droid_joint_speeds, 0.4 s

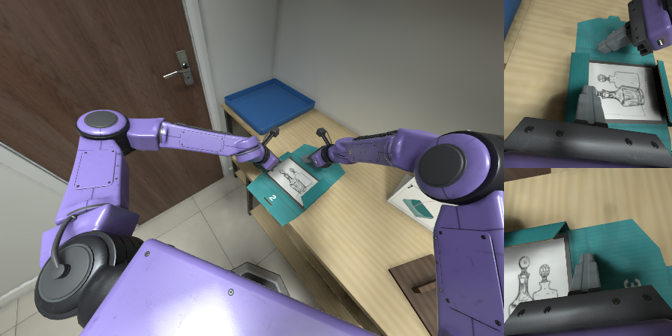R joints 120 -8 8 78 68 -33 89, 636 -37 19, 32 52 -79, 86 -51 1, 0. L joints 99 47 69 116 44 48 37, 542 69 69, 54 -40 -74, -60 -80 -1, 0. Torso joints 659. Base. Camera 115 24 587, 56 20 -80, 34 -94 0

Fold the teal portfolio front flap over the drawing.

[0.02, 0.00, 0.00, 0.01, 0.00, -0.01, 0.01, 1.00, 0.08, 0.59, -0.09, 0.17, 1.72, -0.15, -2.58, 1.00, -0.007, 0.000, 0.000, 0.000]
